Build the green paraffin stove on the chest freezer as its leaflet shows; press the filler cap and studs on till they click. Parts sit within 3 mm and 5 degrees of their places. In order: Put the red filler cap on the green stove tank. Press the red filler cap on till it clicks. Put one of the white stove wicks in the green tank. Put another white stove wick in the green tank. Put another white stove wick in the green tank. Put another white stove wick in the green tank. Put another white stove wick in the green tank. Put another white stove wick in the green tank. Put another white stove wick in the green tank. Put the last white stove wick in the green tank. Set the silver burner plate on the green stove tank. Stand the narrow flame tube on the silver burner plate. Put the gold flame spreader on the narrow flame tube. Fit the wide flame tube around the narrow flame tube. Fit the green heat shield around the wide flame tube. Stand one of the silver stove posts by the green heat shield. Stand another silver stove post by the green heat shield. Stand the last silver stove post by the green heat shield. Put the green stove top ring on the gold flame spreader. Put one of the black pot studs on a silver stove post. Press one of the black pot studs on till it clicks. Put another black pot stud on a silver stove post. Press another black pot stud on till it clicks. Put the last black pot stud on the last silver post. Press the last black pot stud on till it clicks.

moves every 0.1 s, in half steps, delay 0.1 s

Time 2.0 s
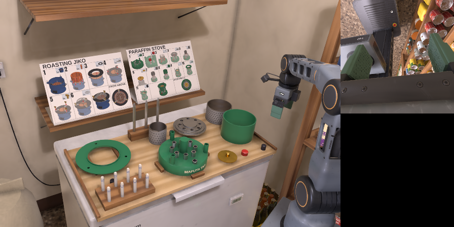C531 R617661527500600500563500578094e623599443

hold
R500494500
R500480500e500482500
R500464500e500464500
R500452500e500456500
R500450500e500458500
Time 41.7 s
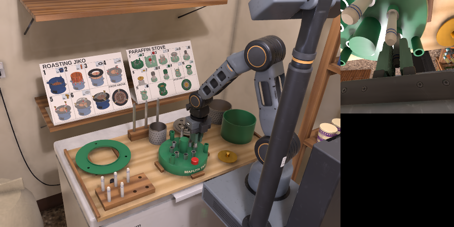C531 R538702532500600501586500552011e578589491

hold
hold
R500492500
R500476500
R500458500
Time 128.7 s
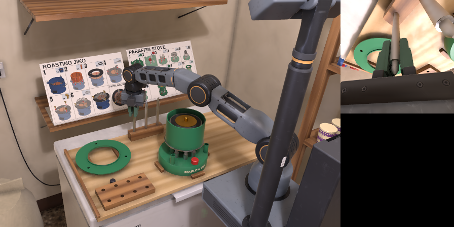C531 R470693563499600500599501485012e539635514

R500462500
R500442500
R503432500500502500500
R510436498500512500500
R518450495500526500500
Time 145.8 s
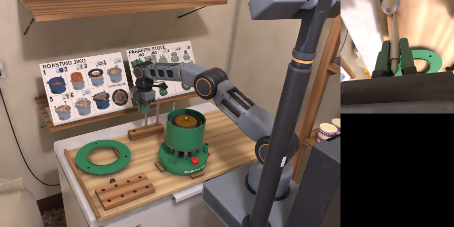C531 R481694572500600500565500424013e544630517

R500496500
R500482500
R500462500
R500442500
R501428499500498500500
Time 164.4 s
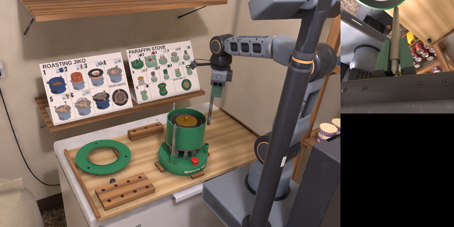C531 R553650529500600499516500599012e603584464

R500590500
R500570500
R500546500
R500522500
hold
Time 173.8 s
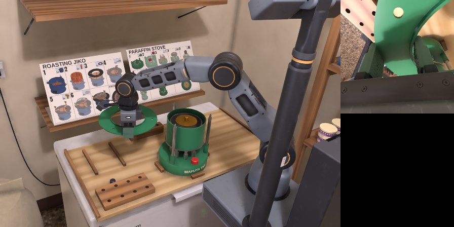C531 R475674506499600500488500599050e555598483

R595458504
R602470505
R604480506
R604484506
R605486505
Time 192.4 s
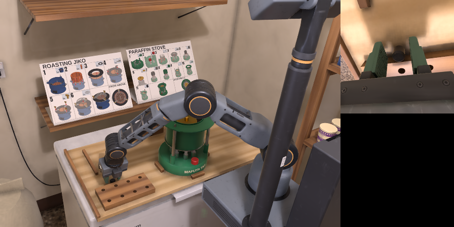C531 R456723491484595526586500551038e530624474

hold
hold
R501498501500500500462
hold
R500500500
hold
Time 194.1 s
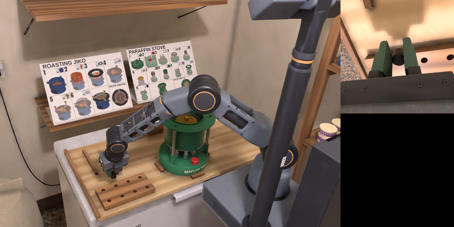C531 R458710492484595526586500551021e537613475

R567422524
R567422524
R566424523
R567424524
R567422524
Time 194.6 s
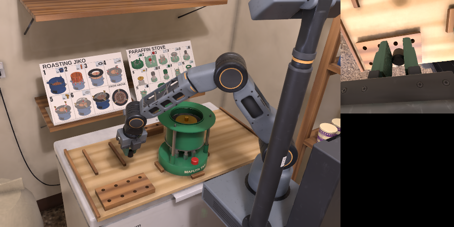C531 R476689498484595526586500551021e557596476

R567422524
R567422524
R569424526
R575432528
R582442529
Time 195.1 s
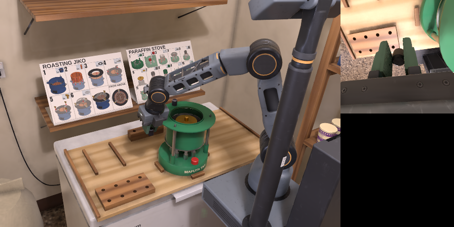C531 R494668505484595526586501551021e580586475

R583454531
R575466528
R550492519
R524516509
R506518503
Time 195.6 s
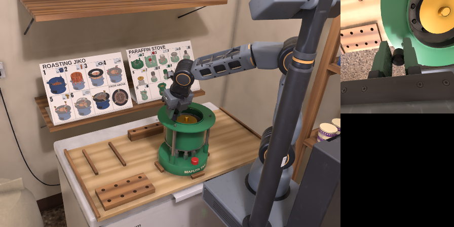C531 R513660511484595526586500551021e595584472

R501508501
hold
hold
R499506504
R499512504501498501500
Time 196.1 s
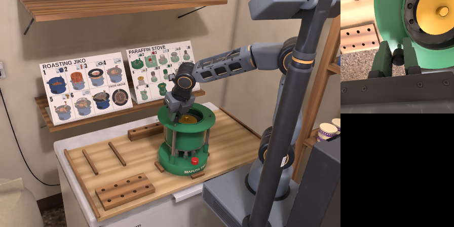C531 R513663512484595526586500551021e594584472

R499516504
R501516501
R501520501
R500520500
R500512500
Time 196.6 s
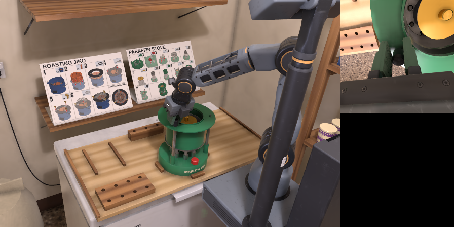C531 R513668512484595527586500551021e593584473

R500504500
hold
hold
R500502500501500499510
R500502500501500499506
hold
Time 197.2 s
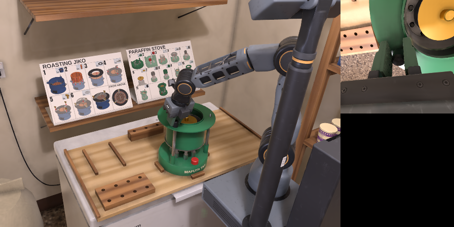C531 R513668512484595527586499551021e592584473

hold
hold
hold
R500494500
R500486500
R501482499494500497500
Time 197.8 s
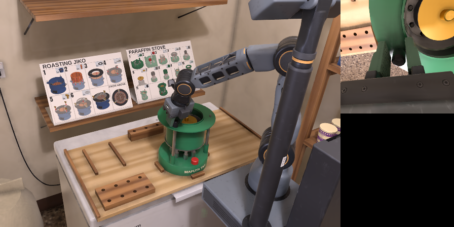C531 R513668512484595527586499551027e592584473

R504484496484500491500
R504486493477500487500
R504488490477500487500
R505490491477500487500
R505492491475500485500
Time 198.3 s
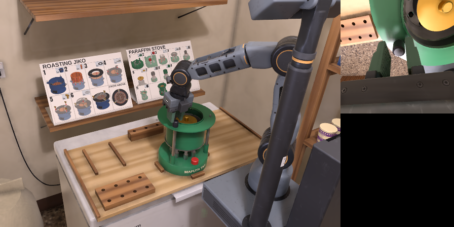C531 R514663510493599511586500551027e589584474

R503496494480500489500
R503498497
R501500499499500499500
hold
R500500500500500500480
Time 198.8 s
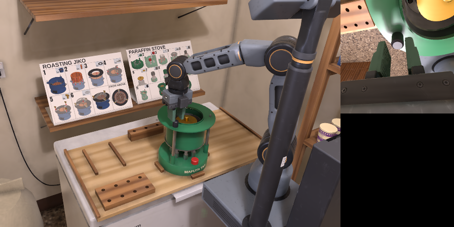C531 R515662509500600500586500551027e587585476

hold
hold
hold
hold
hold
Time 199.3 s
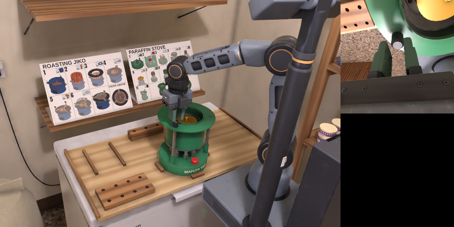C531 R515662509500600500586500552014e587585476

hold
hold
R500504500
R500512500
R500518500
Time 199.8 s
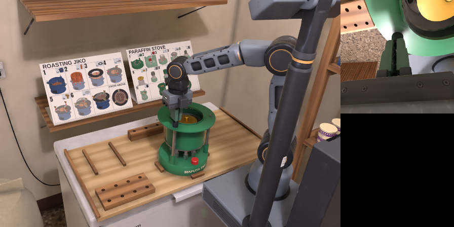C531 R515663509500600500586500551004e587585476

R500522500
R501524501
R501532501
R500534500
R500536500
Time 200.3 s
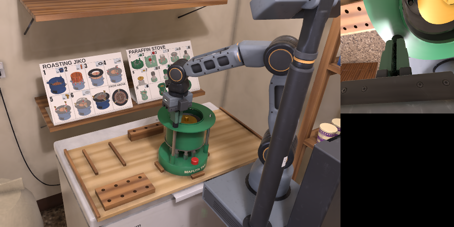C531 R515665509498600501586501552004e586585476

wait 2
R500518500
R503500503500500497534
R516480509
R537462516
R566474529
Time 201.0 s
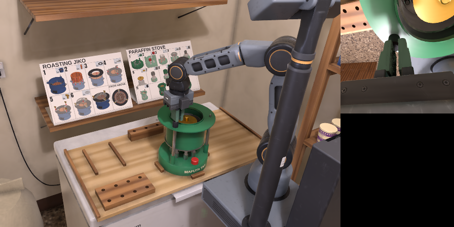C531 R518661511500600500586500551017e590585475

R586498539
R592510542
R589512539
R581512537
R572510534
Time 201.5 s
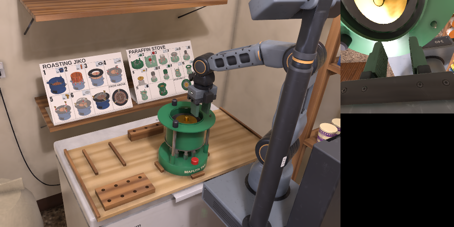C531 R542663521499600500586501552038e601584468

R569508531
R568508530
R569510531
R568512533
R566518531
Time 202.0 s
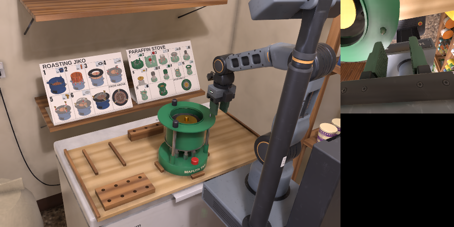C531 R560665530499600500586501551038e603584463

R565526530
R568544530
R571562533
R575572534
R576572535
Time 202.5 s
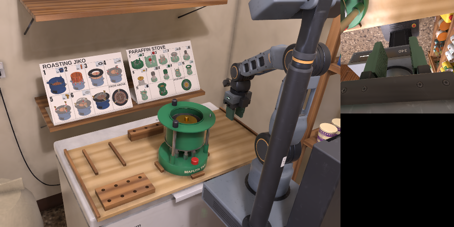C531 R579678538499600500586501552038e599584469

R575572534
R575574534
R575574534
R575572534
R576572535
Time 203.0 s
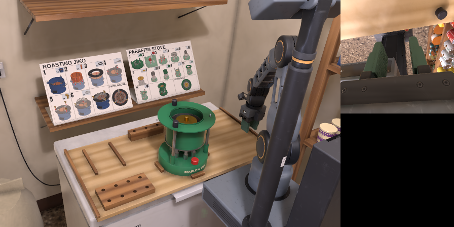C531 R599698547499600500586501551038e598586490

R576572535
R573572533
R568566530
R552550524
R535534516
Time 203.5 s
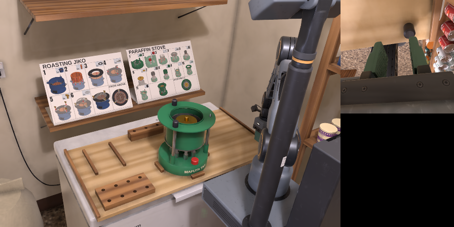C531 R617715555499600500586501551038e607595509

R516518509
R504506504
hold
hold
R501516501
R503530503499502499500
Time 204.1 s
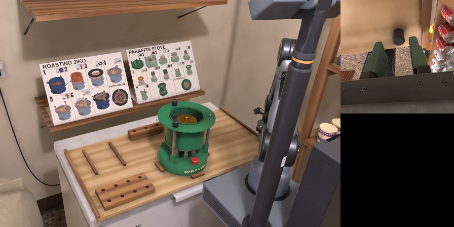C531 R619718556500600500586500552038e609597513

R503538503
R501536501
R500522500
hold
hold
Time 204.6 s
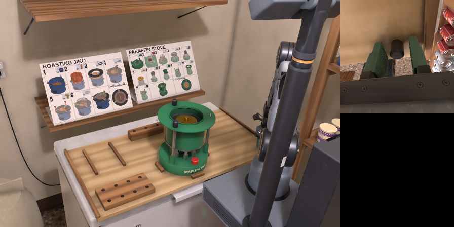C531 R620726557500600500586500551038e610601518

R499498499500500500462
hold
R500500500
hold
hold
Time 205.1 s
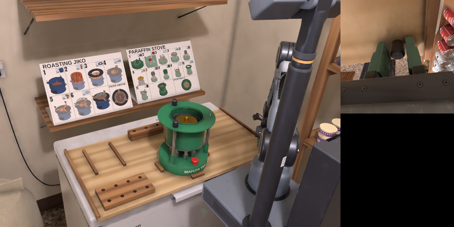C531 R620726557500600500586500551022e610601518

hold
R500498500
R500482500
R494462497
R471444490
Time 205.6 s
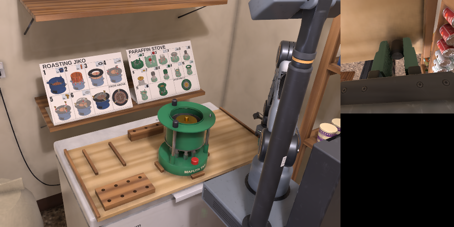C531 R619722556500600500586500551021e609599515

R447432481
R431426474
R424424470
R422426469
R423426472
